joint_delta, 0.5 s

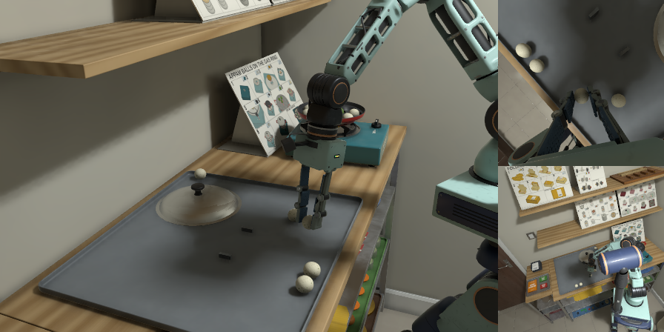R joints -16 34 54 116 -36 39 -4, 241 416 69, -1 17 -99, 100 8 0, 32. Torso joints 352. Base. Camera -445 1084 595, 74 -55 -39, -60 -80 -2

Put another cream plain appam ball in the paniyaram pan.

R509493511496512511491499
